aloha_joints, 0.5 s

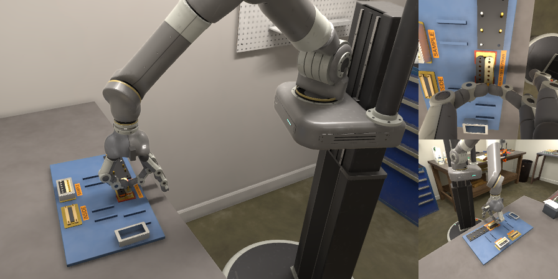R joints -37 47 -32 103 28 45 133, 605 117 925, 4 2 -100, -95 -30 -4, 0, tips 0 -12 158, 30 94 176, 0 9 160, -30 95 176. Torso joints 855. Base. Camera 514 966 1566, -13 -85 -51, -99 12 4
[-0.643, 0.825, -0.561, 1.799, 0.482, 0.783, 2.328, 0.00, 0.000, -0.012, 0.158, 0.030, 0.094, 0.176, 0.000, 0.009, 0.160, -0.030, 0.095, 0.176, 0.855, 0.000, 0.000, 0.000]

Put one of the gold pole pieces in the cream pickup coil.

[-0.635, 0.859, -0.550, 1.781, 0.494, 0.778, 2.327, 0.00, 0.000, 0.004, 0.147, 0.030, 0.095, 0.176, 0.000, -0.016, 0.142, -0.030, 0.095, 0.176, 0.855, 0.000, 0.000, 0.000]
